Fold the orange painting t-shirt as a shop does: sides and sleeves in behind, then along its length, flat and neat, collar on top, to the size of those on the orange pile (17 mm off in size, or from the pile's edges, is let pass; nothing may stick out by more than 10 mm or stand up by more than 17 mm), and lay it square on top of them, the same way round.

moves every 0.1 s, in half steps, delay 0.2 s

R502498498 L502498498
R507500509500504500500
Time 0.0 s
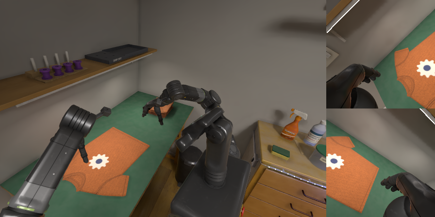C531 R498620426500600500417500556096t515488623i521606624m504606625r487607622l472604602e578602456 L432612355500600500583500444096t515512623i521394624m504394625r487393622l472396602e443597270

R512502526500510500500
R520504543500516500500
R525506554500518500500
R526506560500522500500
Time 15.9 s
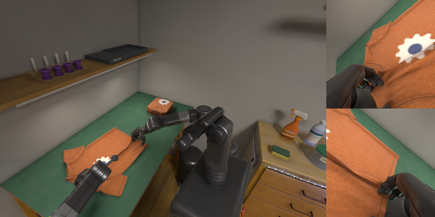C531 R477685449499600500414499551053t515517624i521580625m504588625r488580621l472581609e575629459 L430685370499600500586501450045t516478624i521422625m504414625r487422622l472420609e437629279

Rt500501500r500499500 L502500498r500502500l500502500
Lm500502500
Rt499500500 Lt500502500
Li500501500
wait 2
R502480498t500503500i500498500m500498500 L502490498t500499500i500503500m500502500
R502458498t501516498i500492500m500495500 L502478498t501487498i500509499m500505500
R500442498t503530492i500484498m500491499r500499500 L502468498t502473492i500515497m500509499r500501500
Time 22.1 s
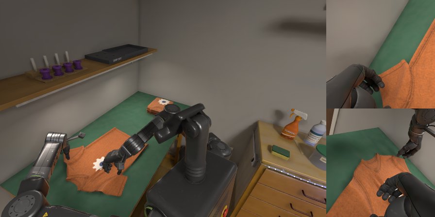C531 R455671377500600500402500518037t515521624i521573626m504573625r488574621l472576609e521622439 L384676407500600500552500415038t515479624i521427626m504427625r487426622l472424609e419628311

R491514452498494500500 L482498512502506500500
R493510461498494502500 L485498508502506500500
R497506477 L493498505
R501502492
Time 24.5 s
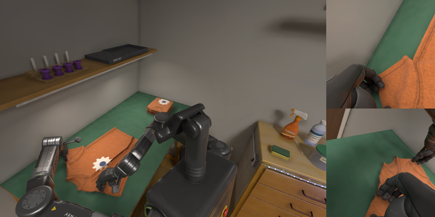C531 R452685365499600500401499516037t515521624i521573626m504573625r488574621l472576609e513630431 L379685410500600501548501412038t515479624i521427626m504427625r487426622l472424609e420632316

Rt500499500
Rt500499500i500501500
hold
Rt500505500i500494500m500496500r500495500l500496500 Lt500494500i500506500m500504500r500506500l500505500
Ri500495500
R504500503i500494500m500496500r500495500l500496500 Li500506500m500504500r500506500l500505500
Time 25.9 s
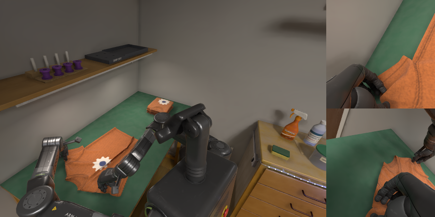C531 R452685365499600501401499517022t515522624i521558625m504561625r488560622l472562610e513630431 L379685410500600500548501412015t515469625i521442625m504438625r487443622l472439609e421633316

Ri500494500m500495500r500495500l500494500 Lt500495500i500506500m500505500r500506500l501506500
Ri500494500m500495500r500495500l500494500 Lt500493499i500506499m500505500r500505500l500506500
Ri500493498m500495500r500495500l500494500 Lt500492499i500508498m500505500r500504500l500506500
Rm500494499r500495500 Lt500492499m500505500
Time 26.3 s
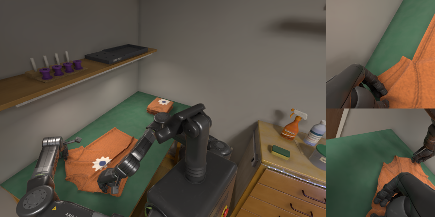C531 R452685365499600501401499517017t515522624i521553626m504556626r488554622l472554610e513630431 L379685410500600501548501412006t515466625i521446626m504444625r487450622l473446610e421633316

Rm500494499r500495500 Lt500497500m500506500
Rm500494500 Lt500498499m500506499
Rt501519496i499495498m501497498 Lt500493498i499503499m500502499
Rt503534489i498487494m501493495 Lt502478493i498510496m500505497
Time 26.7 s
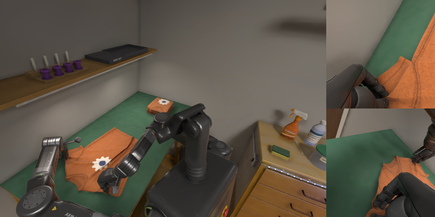C531 R452685365499600501401499517011t515523624i521547624m504551625r488549622l472549610e513630431 L379685410500600501548501412001t515464626i522450626m504447626r487453622l472451610e421633316

Rt505542481i497481490m501490493 Lt504464484i497518492m501508495
Rt505536483 Lt506456476i497524488m501511494
R502498500t505537482i497480489m500489495 Lm501511494
Lt507458476
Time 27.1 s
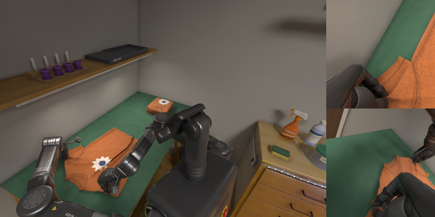C531 R452685365499600501401499517000t515533623i521546624m505548624r488547622l472549610e513630431 L379685410500600500548501412000t514462625i522450625m505450625r487453622l472451610e421633316

Rt505537482m499488495
Rm499488494
Rt505537481
R502498500t505538481 L502496500
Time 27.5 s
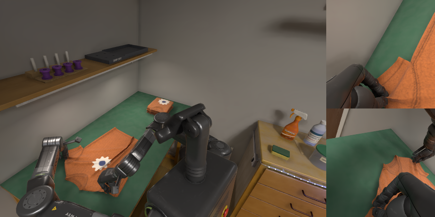C531 R452685365499600501401499517000t515534623i521547625m505547625r488547622l472549610e513630431 L379685410500600500548501412000t514461625i522451625m507449626r487453622l472451610e421633316

R502490498 L502490498
R504482499 L500482498
R505476497i497478488 L500472498
R505472497 L501468496
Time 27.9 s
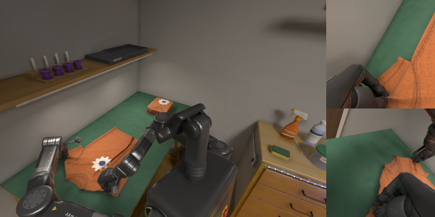C531 R452685365499600501401499517000t515536623i521548625m503546625r488547622l472549610e513629431 L379685410500600500548500412000t514461625i522451625m507449626r487453622l472451610e420632316

R505468495 L499464496502498502500
R503466492498498500500 L499464494501498504500
R503464492 L499464492501500506500
R503464494500498500500 L497464492501500506500
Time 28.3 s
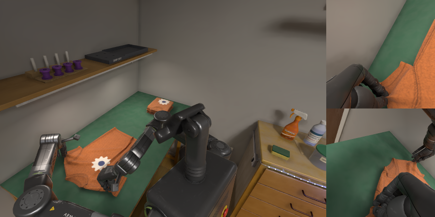C531 R452679364499600501401499517000t516536623i521548625m503546625r488547622l472549610e512625431 L378679410499600501548502413000t514461625i522451625m507449626r487453622l472451610e420629315

R503466492 L497464492503498506500
R501466492500498500500 L495466489
R501468492 L497468490503498505500
R501472492500498500500 L497470490501500504500
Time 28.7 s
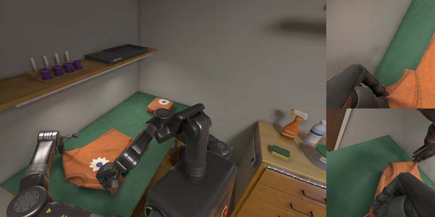C531 R452672362499600500401499515000t516536623i521548625m503546625r488547622l472549610e512621430 L377672408495600503549505413000t514461625i522451625m507449626r487453622l472451610e419627311

R501474492 L497474492501500504500
R501478494 L497478494501500504500
L501488496
hold
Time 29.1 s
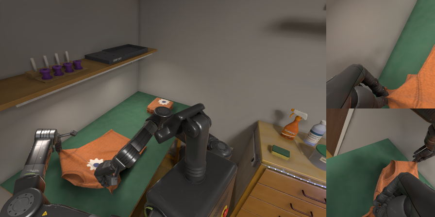C531 R452667361499600500401499514000t516536623i521548625m503546625r488547622l472549610e511619429 L376667406492600504549507413000t514461625i522451625m507449626r487453622l472451610e418625309

hold
hold
hold
hold
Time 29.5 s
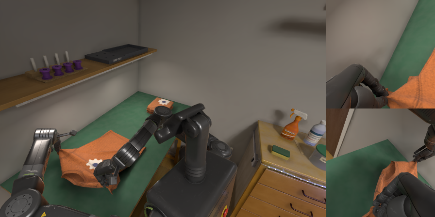C531 R452666361500600500401500514000t516536623i521548625m503546625r488547622l472549610e511618429 L376666406491600504549508413000t514461625i522451625m507449626r487453622l472451610e418625309

hold
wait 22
R505486495500498500500 L501484492502498502500e497488494
R506474489 L500474484503498505500
R506464483500496502500 L501464476503498506500
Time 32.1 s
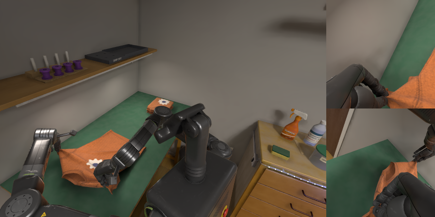C531 R452666361500600500401499514000t516536623i521548625m503546625r488547622l472549610e511618429 L376666406491600504549508413000t514461625i522451625m507449626r487453622l472451610e418625309

R507462479 L502460472503498508500
R507458477502496502500 L500456470503496508500
R509454477502496502500 L501454466505496509500
R508450475501496504500 L501452464505498509500
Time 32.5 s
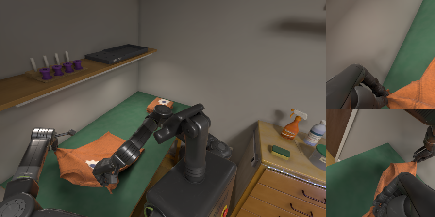C531 R452659357499600500401499512000t516536623i521548625m503546625r488547622l472549610e509613426 L375659401486599506550513414000t514461625i522451625m507449625r487453622l472451610e417621301

R508448473501496504500 L499450462505498511500
R508448471502494502500e495456477 L499446462505496511500
R508448471502494502500e502438474 L500446460505496511500
R506446469501496504500e506432475 L502448460505496509500
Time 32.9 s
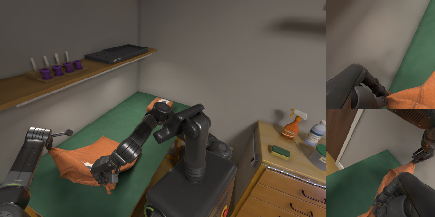C531 R453649352496600502400496509000t515536623i521548625m503546625r488547622l472549610e508606423 L374649393479597510551519416000t514461625i522451625m507449625r487453622l472451610e417618292

R506446469501496504500e510432473 L502446460505496509500
R506448471e512434471 L501448462505496507500
R506450471502496502500e515434468 L501448462505498507500
R506452471502496502500e517438468 L501452462503496506500
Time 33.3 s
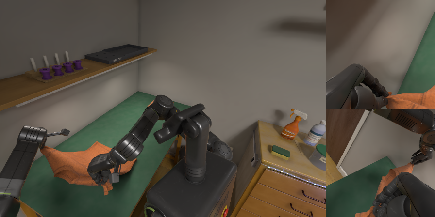C531 R454639345494600503400494505000t515536623i521548625m503546625r488547622l472549610e510592417 L373639385473595512552525418000t514461625i522451625m507449625r487453622l472451610e417615284

R506454471499496504500e519442468 L503454464503496506500
R506458473499496504500e519446466 L502458468503498506500
R506462475e521448467 L502462470503498506500
R503466478502498502500e521454469 L504466474503498505500
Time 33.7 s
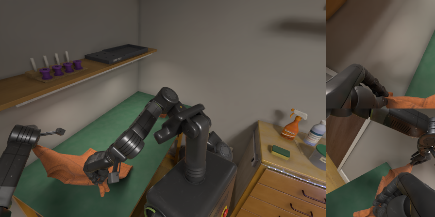C531 R455629339492600503400492503000t515536623i521548625m503546625r488547622l472549610e514579410 L373630378468594515553530421000t514461625i522451625m507449625r487453622l472451610e419613277

R503472482502498502500e520460471 L503470476503498505500
R503482490e513476482 L502482486502498502500
Re505490493
hold
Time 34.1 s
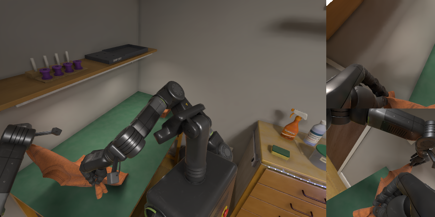C531 R455624335491600504400491501000t515536623i521548625m503546625r488547622l472549610e517573406 L373624373465592516552534422000t514461625i522451625m507449625r487453622l472451610e419613274

L504498503
hold
hold
hold
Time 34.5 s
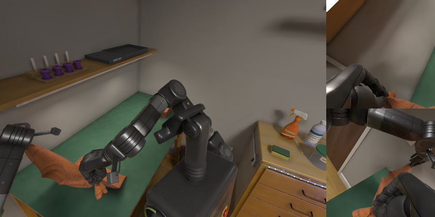C531 R455623335491599504400491501000t515536623i521548625m503546625r488547622l472549610e518571405 L372623372465592516553534422000t514460625i522451625m507449625r487453622l472451610e419612273

R504498499
R504498499
hold
hold
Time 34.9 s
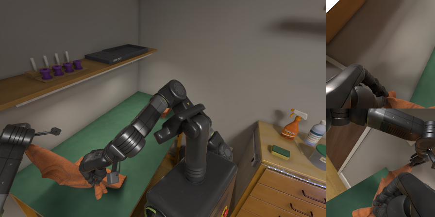C531 R455623335491599504400491501000t515536623i521548625m503546625r488547622l472549610e518571405 L373623372465592516553534422000t514460625i522451625m507449625r487453622l472451610e420612273

hold
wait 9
B501497500
B503489500
L504496503 B507477500
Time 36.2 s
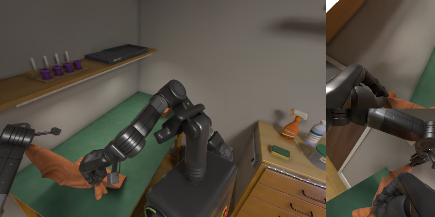C531 R455623335491599504400491501000t515536623i521548625m503546625r488547622l472549610e518571405 L373623372465592516553534422000t514460625i522451625m507449625r487453622l472451610e420612273

B511464500
B514454500
B516447500
B518443500
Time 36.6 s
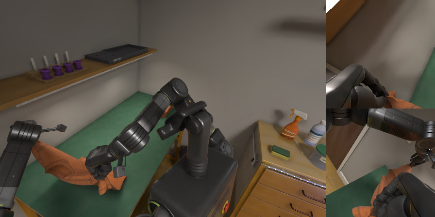C531 R460623345491599505400491501000t515536623i521548625m503546625r488547622l472549610e525571420 L378623383465592516553534422000t514460625i522451625m507449625r487453622l472451610e426612288

B518440500
B518440500
B517444500
B516449500
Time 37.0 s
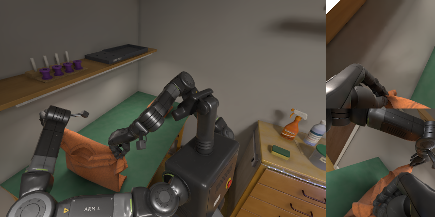C531 R471623370491600504400491501000t515536623i521548625m503546625r488547622l472549610e536571443 L389623407465592516553534422000t514460625i522451625m507449625r487453622l472451610e437612311

B513456500
B510466500
B507478500
B503490500
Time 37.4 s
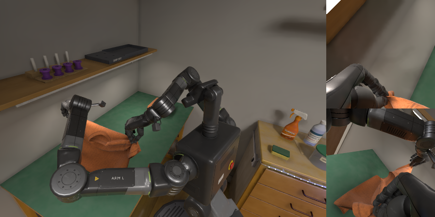C531 R481623390491600504400491501000t515536623i521548625m503546625r488547622l472549610e544571461 L398623428465592516553534422000t514460625i522451625m507449625r487453622l472451610e446613329

hold
hold
hold
hold
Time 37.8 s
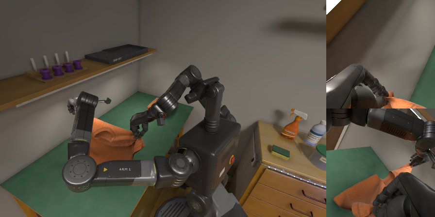C531 R482623394491599504400491501000t515536623i521548625m503546625r488547622l472549610e545571463 L400623431465592516553534422000t514460625i522451625m507449625r487453622l472451610e447612332

hold
hold
hold
hold
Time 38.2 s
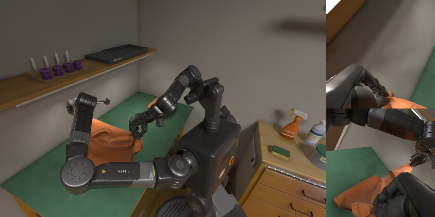C531 R482623394491599504400491501000t515536623i521548625m503546625r488547622l472549610e545571464 L400623431465592516553534422000t514460625i522451625m507449625r487453622l472451610e447612332

hold
R510498516e515490508 L510498516
R518498533e532480517 L518498533
R524496546e536484529 L524496544
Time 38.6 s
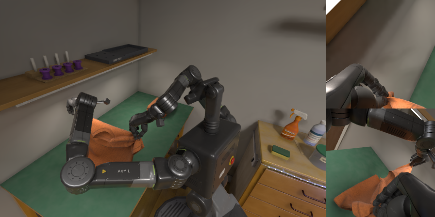C531 R482623393491599504400491501000t515536623i521548625m503546625r488547622l472549610e546570464 L400623431465592516553534422000t514460625i522451625m507449625r487453622l472451610e447612333

R526496548e531496539 L526496548
R527498554e529504549 L527496552
R528500558e533508553 L528498557
R530498561e537510554 L530496561
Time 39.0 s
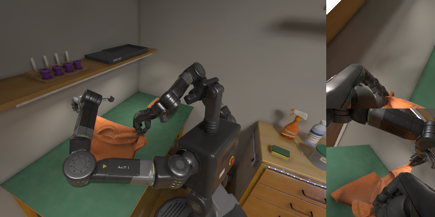C531 R486623403491599504400491501000t515536623i521548625m503546625r488547622l472549610e554569472 L404623440465592516553534422000t514460625i522451625m507449625r487453622l472451610e445611341

R533498563e543512555 L532498563
R533498565e540522558 L532496563
R533498565e538530560 L532496563
R532498563500498500500e543530556 L532496563500498500500
